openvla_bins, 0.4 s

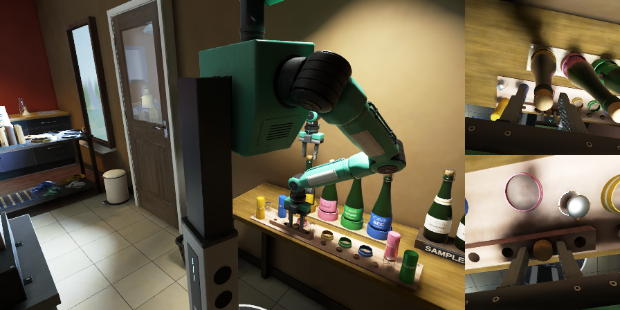R 289 318 1180, 2 95 30, 75 19 -64, 43. L 389 4 1305, 1 95 30, 74 19 -65, 48. Base. Camera 700, -2 -95 -30

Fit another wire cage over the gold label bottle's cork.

128 130 128 128 129 127 38 110 117 115 125 110 121 111 128 128 128
